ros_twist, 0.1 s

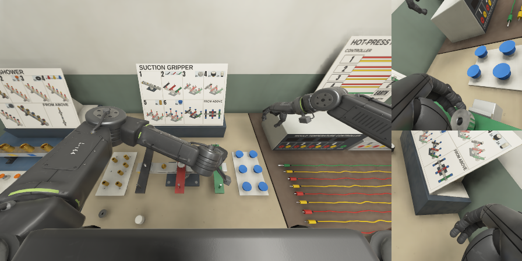R 509 -329 221, 0 0 -100, 77 64 0, 40, tips 13 13 105, 20 65 106, 5 65 105, -9 34 55, -18 33 50. L 356 -97 131, 0 1 -100, -79 61 0, 23, tips 13 -20 104, 21 -56 105, 5 -56 105, -9 -36 47, -18 -35 42. Base. Head 0 52. Camera 129 -2 649, 61 0 -79, 0 -100 0

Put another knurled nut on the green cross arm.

right_twist: {linear: {x: 0.000, y: 0.000, z: 0.000}, angular: {x: 0.00, y: 0.00, z: 0.00}}
right_gripper: {position: 0.040}
right_thumb: {thumb_x: 0.000, thumb_y: 0.000, thumb_z: 0.000}
right_index: {index_x: 0.000, index_y: 0.000, index_z: 0.000}
right_middle: {middle_x: 0.000, middle_y: 0.000, middle_z: 0.000}
right_ring: {ring_x: 0.000, ring_y: 0.000, ring_z: 0.000}
right_little: {little_x: 0.000, little_y: 0.000, little_z: 0.000}
left_twist: {linear: {x: -0.006, y: 0.000, z: -0.023}, angular: {x: 0.00, y: 0.00, z: 0.00}}
left_gripper: {position: 0.008}
left_thumb: {thumb_x: 0.000, thumb_y: 0.000, thumb_z: 0.000}
left_index: {index_x: 0.000, index_y: 0.000, index_z: 0.000}
left_middle: {middle_x: 0.000, middle_y: 0.000, middle_z: 0.000}
left_ring: {ring_x: 0.000, ring_y: 0.000, ring_z: 0.000}
left_little: {little_x: 0.000, little_y: 0.000, little_z: 0.000}
cmd_vel: {linear: {x: 0.000, y: 0.000}, angular: {z: 0.00}}
head: {pan: 0.00, tilt: 0.00}
